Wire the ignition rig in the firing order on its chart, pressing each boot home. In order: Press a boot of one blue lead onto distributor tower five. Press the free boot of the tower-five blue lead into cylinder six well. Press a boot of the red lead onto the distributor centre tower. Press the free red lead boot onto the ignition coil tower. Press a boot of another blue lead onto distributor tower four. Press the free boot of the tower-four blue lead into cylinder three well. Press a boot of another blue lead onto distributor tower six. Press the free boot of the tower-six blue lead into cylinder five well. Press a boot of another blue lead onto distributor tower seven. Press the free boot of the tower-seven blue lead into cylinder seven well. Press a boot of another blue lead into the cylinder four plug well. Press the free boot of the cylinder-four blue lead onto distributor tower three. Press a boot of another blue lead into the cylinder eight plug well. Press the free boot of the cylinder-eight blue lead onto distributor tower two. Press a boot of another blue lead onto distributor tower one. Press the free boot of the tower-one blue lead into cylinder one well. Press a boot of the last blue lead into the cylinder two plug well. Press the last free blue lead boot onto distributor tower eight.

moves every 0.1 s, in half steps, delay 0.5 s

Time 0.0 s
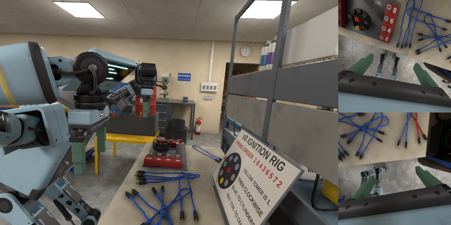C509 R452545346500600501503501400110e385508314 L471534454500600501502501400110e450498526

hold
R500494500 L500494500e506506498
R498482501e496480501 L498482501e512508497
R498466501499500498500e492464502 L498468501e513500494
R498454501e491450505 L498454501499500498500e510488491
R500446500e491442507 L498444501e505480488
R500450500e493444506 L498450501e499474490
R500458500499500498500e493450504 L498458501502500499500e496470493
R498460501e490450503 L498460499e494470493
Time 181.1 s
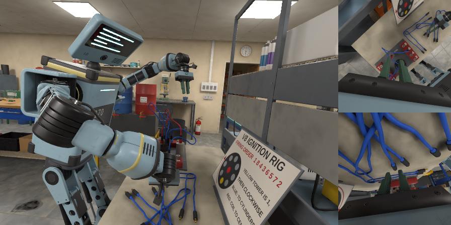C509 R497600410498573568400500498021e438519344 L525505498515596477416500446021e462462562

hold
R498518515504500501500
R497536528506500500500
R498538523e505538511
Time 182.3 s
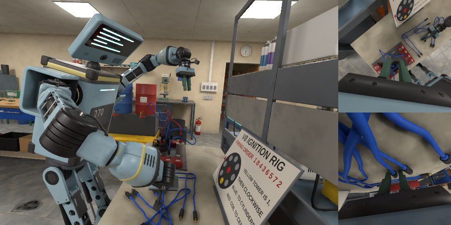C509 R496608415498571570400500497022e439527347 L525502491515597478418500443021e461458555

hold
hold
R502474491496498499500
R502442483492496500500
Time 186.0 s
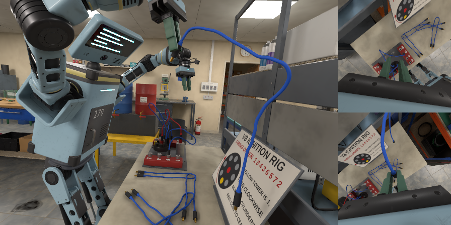C509 R501475357523597488452500412013e424464351 L525502491515597478418500443021e461458555

hold
hold
hold
hold
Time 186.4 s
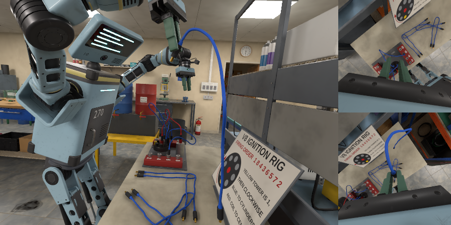C509 R501475357523597487452500412013e424464351 L525502491515597478418500443021e461458555

hold
hold
hold
hold
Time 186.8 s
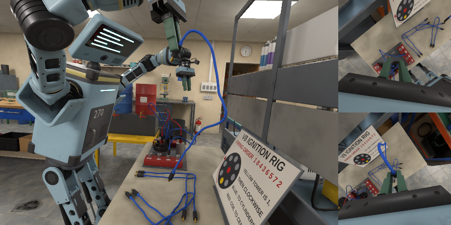C509 R501475357523597487452500412013e424464351 L525502491515597478418500443021e461458555

hold
hold
hold
hold
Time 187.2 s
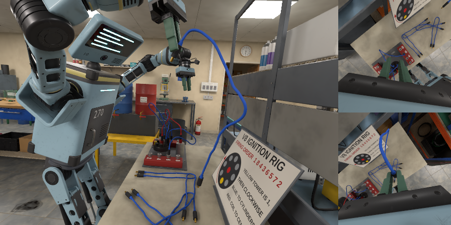C509 R501475357523597487452500412013e424464351 L525502491515597478418500443021e461458555

hold
hold
hold
hold
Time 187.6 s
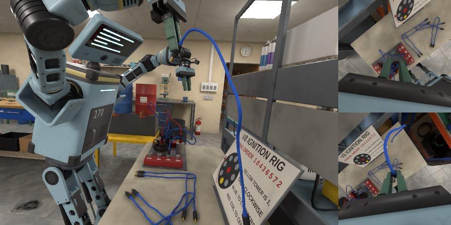C509 R501475357523597487452500412013e424464351 L525502491515597478418500443021e461458555

hold
hold
hold
hold
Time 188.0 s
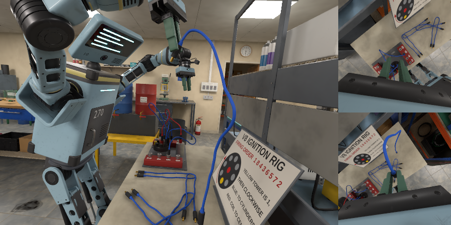C509 R501475357523597487452500412013e424464351 L525502491515597478418500443021e461458555

hold
hold
hold
hold
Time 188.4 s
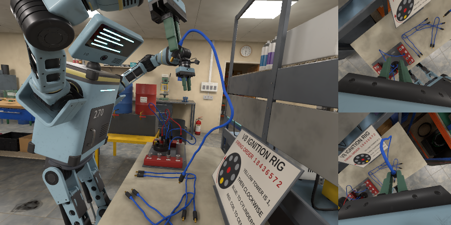C509 R501475357523597487452500412013e424464351 L525502491515597478418500443021e461458555

hold
hold
hold
hold
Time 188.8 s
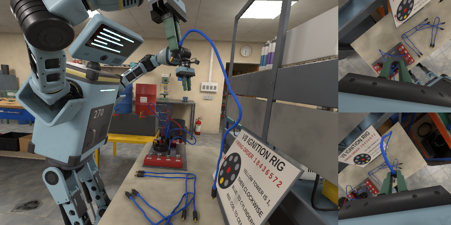C509 R501475357523597487452500412013e424464351 L525502491515597478418500443021e461458555

hold
hold
hold
hold
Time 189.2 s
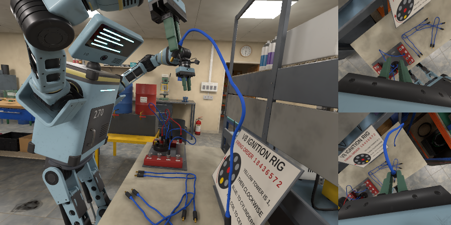C509 R501475357523597487452500412013e424464351 L525502491515597478418500443021e461458555

hold
hold
hold
hold
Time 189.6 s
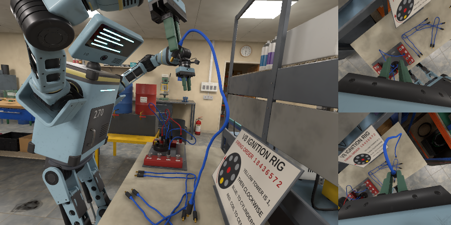C509 R501475357523597487452500412013e424464351 L525502491515597478418500443021e461458555

hold
hold
hold
hold
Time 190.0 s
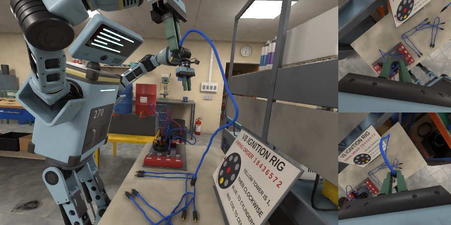C509 R501475357523597487452500412013e424464351 L525502491515597478418500443021e461458555

hold
hold
hold
hold
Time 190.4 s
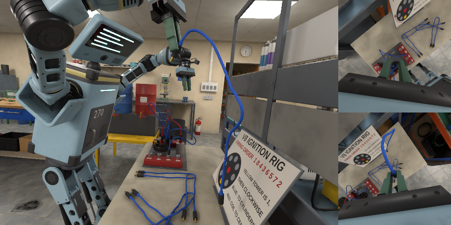C509 R501475357523597487452500412013e424464351 L525502491515597478418500443021e461458555

hold
hold
hold
hold
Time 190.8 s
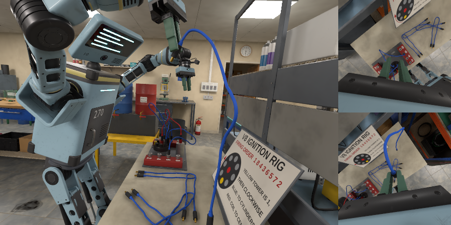C509 R501475357523597487452500412013e424464351 L525502491515597478418500443021e461458555

hold
hold
hold
hold
